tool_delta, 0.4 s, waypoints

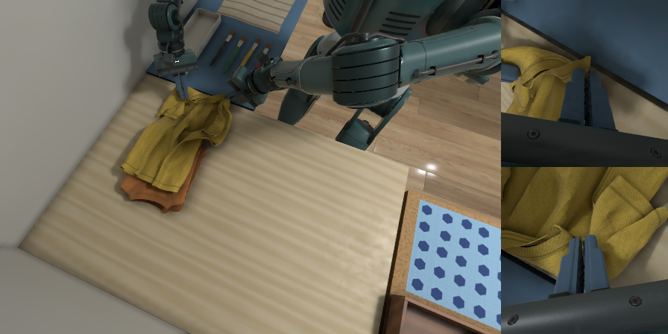R -196 636 502, 6 91 -42, -94 -9 -34, 4. L -57 649 504, -62 75 24, 69 66 -28, 3. Base. Camera 684, 1 93 38, 100 -1 0

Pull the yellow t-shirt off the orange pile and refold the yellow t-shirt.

R498500499500501501496 L500500500500500501497 B500500500
